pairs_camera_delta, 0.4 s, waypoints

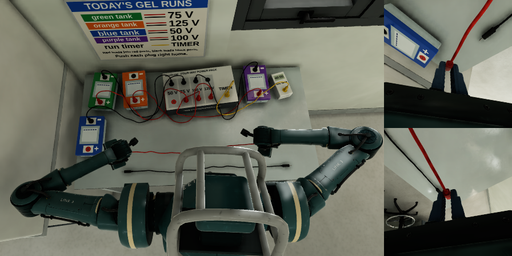R 327 76 1062, 39 22 89, 21 -97 15, 12. L -352 126 1067, -48 23 85, 37 93 -4, 12. Base. Camera 1193, 0 -30 -95

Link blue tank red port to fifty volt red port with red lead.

R: position x=-116 y=-65 z=-18 rotation rx=+9.8 ry=-15.0 rz=+15.8 grip=-12 | L: position x=-36 y=-15 z=-5 rotation rx=+15.9 ry=+9.2 rz=-18.5 grip=-12 | base forward=+0 left=+0 turn_left=+0.0
